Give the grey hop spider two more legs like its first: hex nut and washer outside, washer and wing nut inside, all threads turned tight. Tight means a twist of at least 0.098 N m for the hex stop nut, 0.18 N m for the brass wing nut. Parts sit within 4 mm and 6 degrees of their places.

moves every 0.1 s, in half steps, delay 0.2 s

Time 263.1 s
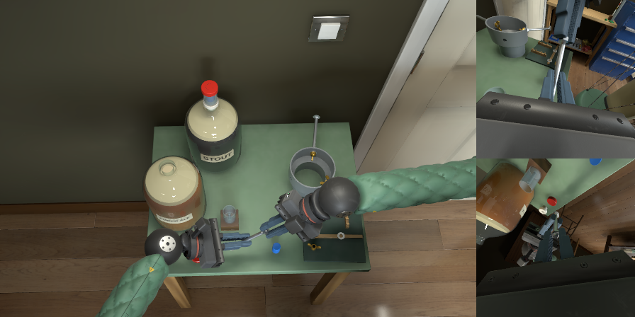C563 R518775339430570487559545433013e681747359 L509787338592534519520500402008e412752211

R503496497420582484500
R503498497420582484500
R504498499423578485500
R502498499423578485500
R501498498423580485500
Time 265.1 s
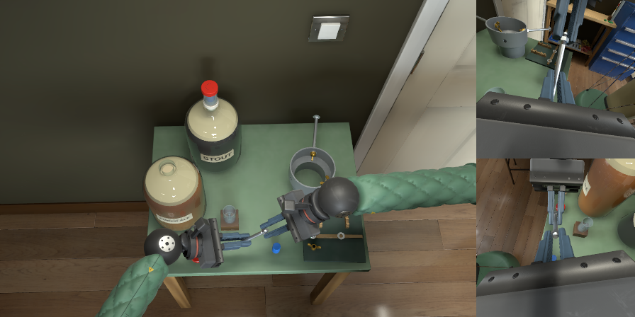C563 R518775339430570487463481591013e680758358 L509787338592534519520500402008e412752211

R501496498548452509500
R502498499566434512500
R502498499573426514500
R502496499577422515500e499490502
R504496499580420516500
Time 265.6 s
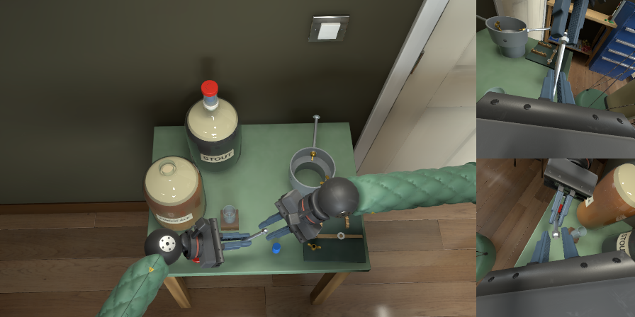C563 R518775339431571487441454566022e680756358 L509787338592534519520500402008e412752211

R503496497580418516500
R503498497580420516500e494486502
R502496499580420516500
R502496499579420514500
R502498499579420514500
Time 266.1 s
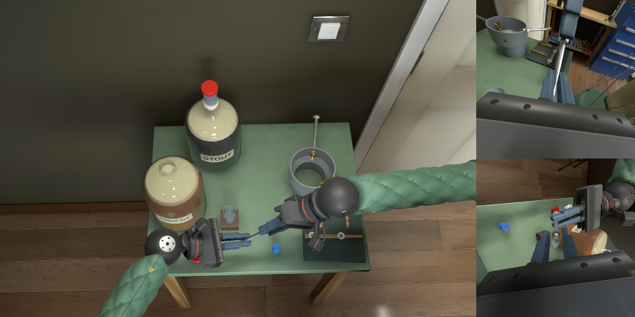C563 R518775339430570486434430473022e681752359 L509787338592534519520500402008e412753211

R501496498580422516500
R503496497580422516500
R504496499579420514500
R502498499577422515500e496494501
R502498499577420515500
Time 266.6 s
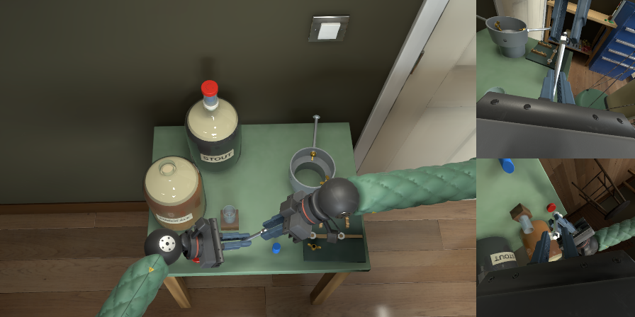C563 R518775339430571487490473404022e681749359 L509787338592534519520500402008e412753211

R501496498577422515500
R502496499580420516500
R501496498579420514500e494494502
R504498499579420514500
R503496497580420516500
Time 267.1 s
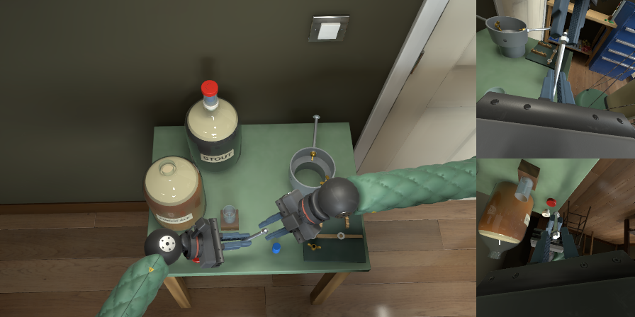C563 R518775339430570487555541427022e681747359 L509787338592534519520500402008e412752211

R504498499580420516500
R502496499582418516500e496496501
R502496499579420514500
R501496498579420514500
R501498498579420514500
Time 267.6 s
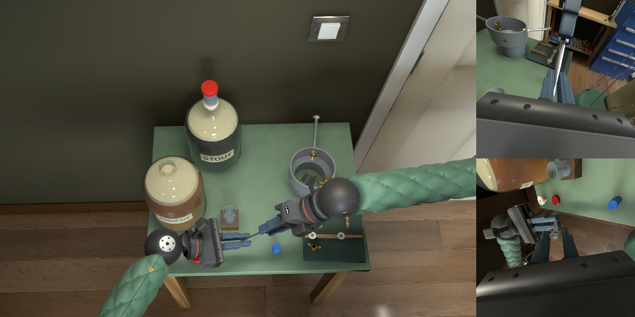C563 R518775339430570487567571520022e682745360 L509787338592534519520500402008e412752211

R501496498573428514500e496500501
R503496497564436512478
R504496499522476504500
R502498499474526495500
R501498498440560488500e490506501
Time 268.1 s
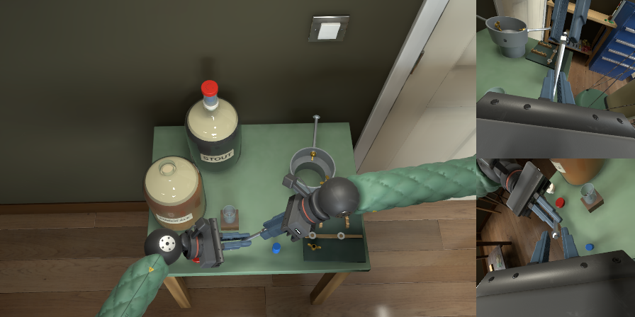C563 R518775339430570487521538590022e682743360 L509787338592534519520500402008e412752211

R501498498427574486500
R501498498423580485500
R501496498423580485500
R502498499421580486500
R502498499423578487500
